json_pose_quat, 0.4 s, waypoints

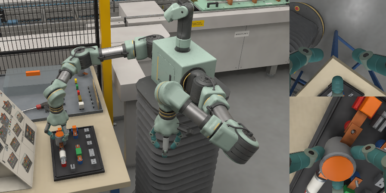R 580 -119 933, 0 0 -100, -98 18 0, 41, tips 0 -29 145, 25 14 146, -25 14 146. L 301 371 1159, 0 0 -100, 50 87 0, 47, tips 0 32 146, 27 -16 146, -27 -16 147. Base. Camera 805 1203 2027, -37 -74 -56, -90 43 3
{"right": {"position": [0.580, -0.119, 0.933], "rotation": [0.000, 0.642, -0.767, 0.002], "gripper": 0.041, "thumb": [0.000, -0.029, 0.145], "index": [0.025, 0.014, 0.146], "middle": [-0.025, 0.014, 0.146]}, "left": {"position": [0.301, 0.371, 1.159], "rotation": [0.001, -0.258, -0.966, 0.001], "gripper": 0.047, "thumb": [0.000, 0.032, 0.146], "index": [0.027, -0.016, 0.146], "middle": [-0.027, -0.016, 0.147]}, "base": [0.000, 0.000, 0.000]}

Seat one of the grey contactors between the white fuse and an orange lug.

{"right": {"position": [0.580, -0.118, 0.924], "rotation": [-0.001, 0.640, -0.768, 0.005], "gripper": 0.026, "thumb": [0.000, -0.008, 0.136], "index": [-0.003, -0.001, 0.130], "middle": [0.003, 0.000, 0.131]}, "left": {"position": [0.300, 0.371, 1.159], "index": [0.028, -0.016, 0.147]}}
